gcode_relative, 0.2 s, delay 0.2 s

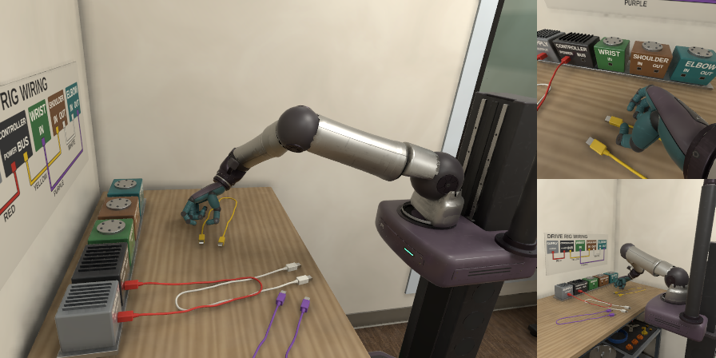R 594 -246 854, 6 54 -84, 99 -11 0, 15, tips 17 26 106, 17 68 108, 6 44 74, -10 40 66, -22 39 60. Base. Camera 651 678 1380, -24 -90 -37, -97 23 7

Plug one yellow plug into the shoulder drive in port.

G91 G1 X0.4 Y4.5 Z-7.9 A0.0 B0.0 C0.0 S14.3
